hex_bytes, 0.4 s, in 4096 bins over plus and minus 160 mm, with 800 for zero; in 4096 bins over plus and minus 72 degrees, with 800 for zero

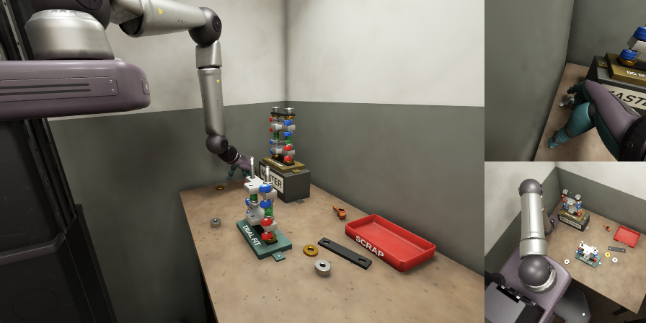R -19 341 878, -14 88 45, 96 1 28, 72, tips 15 -12 123, 15 106 124, 6 44 74, -10 41 66, -21 39 60. Base. Camera 372, -2 30 95, 100 6 0

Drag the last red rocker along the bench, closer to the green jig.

77E78A82F8537C480240A800800800800800800800800800800800800800800800800800800
